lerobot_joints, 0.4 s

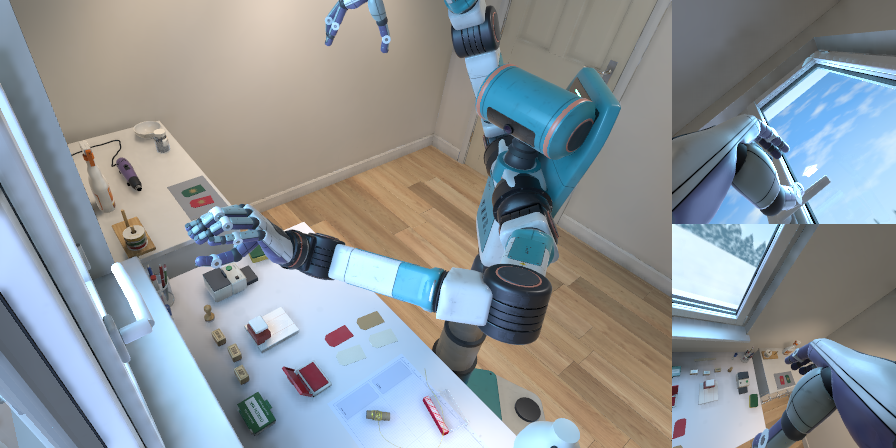R joints 154 -5 -104 37 -62 101 -139, 448 59 1620, 0 0 -100, 100 0 0, 93, tips 15 -10 122, 21 103 119, 4 105 123, -13 105 119, -28 101 98. L joints -35 114 32 97 -25 -68 113, 610 536 1477, 77 64 -3, -7 5 -100, 45, tips 15 -17 122, 21 -78 123, 4 -78 123, -12 -78 120, -28 -80 107. Torso joints 507. Camera 367 976 1947, 8 -74 -66, -99 -15 5
{"right_j1.pos": 153.9, "right_j2.pos": -4.6, "right_j3.pos": -104.0, "right_j4.pos": 37.2, "right_j5.pos": -61.9, "right_j6.pos": 101.1, "right_j7.pos": -138.6, "right_grip.pos": 100, "right_thumb_x.pos": 14.8, "right_thumb_y.pos": -9.7, "right_thumb_z.pos": 122.0, "right_index_x.pos": 21.3, "right_index_y.pos": 103.4, "right_index_z.pos": 119.1, "right_middle_x.pos": 3.9, "right_middle_y.pos": 105.1, "right_middle_z.pos": 122.9, "right_ring_x.pos": -12.6, "right_ring_y.pos": 105.4, "right_ring_z.pos": 119.5, "right_little_x.pos": -28.4, "right_little_y.pos": 101.5, "right_little_z.pos": 98.4, "left_j1.pos": -34.6, "left_j2.pos": 114.0, "left_j3.pos": 31.8, "left_j4.pos": 96.6, "left_j5.pos": -25.2, "left_j6.pos": -67.6, "left_j7.pos": 112.9, "left_grip.pos": 49, "left_thumb_x.pos": 15.4, "left_thumb_y.pos": -17.3, "left_thumb_z.pos": 122.1, "left_index_x.pos": 21.2, "left_index_y.pos": -77.7, "left_index_z.pos": 122.9, "left_middle_x.pos": 4.1, "left_middle_y.pos": -77.7, "left_middle_z.pos": 122.9, "left_ring_x.pos": -12.4, "left_ring_y.pos": -77.9, "left_ring_z.pos": 119.7, "left_little_x.pos": -27.8, "left_little_y.pos": -79.9, "left_little_z.pos": 106.8, "t1.pos": 506.6}

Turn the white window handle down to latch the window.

{"right_j1.pos": 154.0, "right_j2.pos": -4.5, "right_j3.pos": -103.9, "right_j4.pos": 37.3, "right_j5.pos": -61.9, "right_j6.pos": 101.2, "right_j7.pos": -138.6, "right_grip.pos": 100, "right_thumb_x.pos": 14.8, "right_thumb_y.pos": -9.7, "right_thumb_z.pos": 122.0, "right_index_x.pos": 21.3, "right_index_y.pos": 103.4, "right_index_z.pos": 119.1, "right_middle_x.pos": 3.9, "right_middle_y.pos": 105.1, "right_middle_z.pos": 122.9, "right_ring_x.pos": -12.6, "right_ring_y.pos": 105.3, "right_ring_z.pos": 119.5, "right_little_x.pos": -28.4, "right_little_y.pos": 101.5, "right_little_z.pos": 98.4, "left_j1.pos": -52.1, "left_j2.pos": 124.0, "left_j3.pos": 34.9, "left_j4.pos": 77.2, "left_j5.pos": -33.4, "left_j6.pos": -80.2, "left_j7.pos": 129.8, "left_grip.pos": 49, "left_thumb_x.pos": 15.4, "left_thumb_y.pos": -17.3, "left_thumb_z.pos": 122.1, "left_index_x.pos": 21.2, "left_index_y.pos": -77.7, "left_index_z.pos": 122.9, "left_middle_x.pos": 4.1, "left_middle_y.pos": -77.2, "left_middle_z.pos": 123.0, "left_ring_x.pos": -12.4, "left_ring_y.pos": -77.8, "left_ring_z.pos": 119.7, "left_little_x.pos": -27.7, "left_little_y.pos": -79.9, "left_little_z.pos": 107.3, "t1.pos": 506.6}
